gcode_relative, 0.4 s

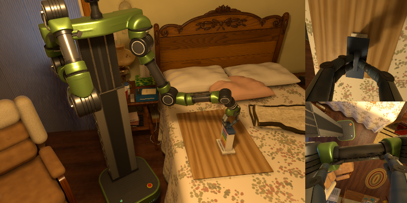R 260 -220 1534, 0 0 -100, 100 0 0, 126, tips 0 -75 146, 12 74 147, -12 74 147. L 488 603 952, -3 -6 -100, 44 90 -7, 8, tips 0 12 144, 12 -13 146, -12 -13 146. Base. Camera 1205 -311 1881, -74 38 -55, 49 87 -7

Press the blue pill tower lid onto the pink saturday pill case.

T1 G91 G1 X-0.5 Y0.6 Z0.2
T2 G91 G1 X0.3 Y0.3 Z1.0 A0.0 B0.0 C0.0 S0.0
T2 M100 (thumb) 0.0 9.9 5.8
T2 M100 (index) 0.0 -9.6 5.8
T2 M100 (middle) 0.0 -9.6 5.8
